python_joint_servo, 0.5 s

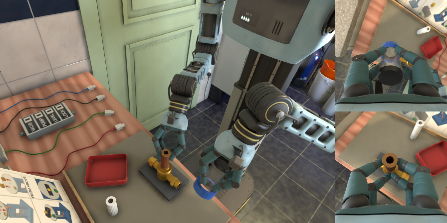R joints -6 -4 -27 104 -2 -58 83, 468 10 125, 58 36 -73, 52 -85 0, 21, tips 19 -20 130, 19 17 131, -19 5 130, -19 -5 130. L joints 16 31 -26 121 26 -95 152, 480 181 221, 42 -6 -91, 36 -91 23, 15, tips 19 15 131, 19 -17 131, -19 -19 131, -19 17 131. Torso joints 844. Base. Camera 763 298 688, -51 -52 -68, -75 66 7
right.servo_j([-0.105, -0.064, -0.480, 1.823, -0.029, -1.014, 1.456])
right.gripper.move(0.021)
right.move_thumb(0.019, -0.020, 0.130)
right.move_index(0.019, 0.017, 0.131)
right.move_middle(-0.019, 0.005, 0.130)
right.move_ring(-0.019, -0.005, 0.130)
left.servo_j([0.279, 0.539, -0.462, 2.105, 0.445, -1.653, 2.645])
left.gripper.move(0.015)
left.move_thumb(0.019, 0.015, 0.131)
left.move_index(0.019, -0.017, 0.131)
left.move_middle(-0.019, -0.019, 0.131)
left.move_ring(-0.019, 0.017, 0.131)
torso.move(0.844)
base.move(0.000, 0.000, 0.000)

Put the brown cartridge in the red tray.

right.servo_j([-0.108, -0.068, -0.482, 1.862, -0.034, -1.051, 1.456])
right.gripper.move(0.006)
right.move_thumb(0.019, -0.003, 0.124)
right.move_index(0.019, -0.011, 0.117)
right.move_middle(-0.019, -0.019, 0.114)
right.move_ring(-0.019, 0.019, 0.114)
left.servo_j([0.276, 0.540, -0.461, 2.109, 0.445, -1.653, 2.646])
left.gripper.move(0.000)
left.move_thumb(0.018, 0.006, 0.129)
left.move_index(0.021, -0.005, 0.126)
left.move_middle(-0.017, -0.005, 0.126)
left.move_ring(-0.017, 0.004, 0.126)
